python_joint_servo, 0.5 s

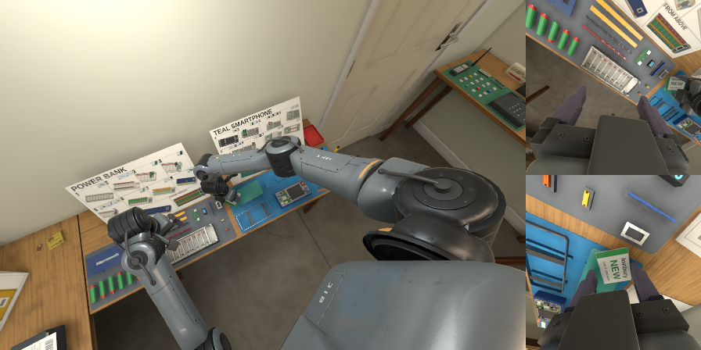R joints 52 13 -80 49 -74 -33 20, 482 -173 34, -8 -18 -98, 98 18 -12, 63. L joints 17 -7 -16 94 -6 -112 23, 495 87 221, 0 0 -100, 0 -100 0, 94. Torso joints 594. Base. Head -52 66. Camera 197 -47 902, 25 -32 -91, -79 -62 0
right.servo_j([0.915, 0.234, -1.404, 0.847, -1.294, -0.571, 0.352])
right.gripper.move(0.063)
left.servo_j([0.295, -0.129, -0.279, 1.637, -0.102, -1.958, 0.398])
left.gripper.move(0.094)
torso.move(0.594)
base.move(0.000, 0.000, 0.000)
head.move(-0.906, 1.152)

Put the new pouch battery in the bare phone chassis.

right.servo_j([0.908, 0.213, -1.418, 0.801, -1.258, -0.570, 0.322])
